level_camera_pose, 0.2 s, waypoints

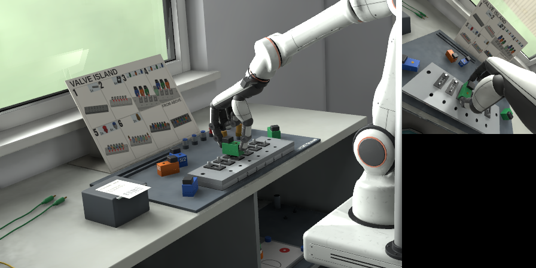R 44 574 1777, 0 100 1, -80 0 61, 30, tips 22 31 176, 22 102 177, 9 64 89, -14 61 79, -31 59 72. Base. Camera 656, -2 29 96, 100 8 0
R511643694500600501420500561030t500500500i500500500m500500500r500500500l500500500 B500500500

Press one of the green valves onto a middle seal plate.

R511644694500600501421500561015t504539488i505462488r499500500l501500500
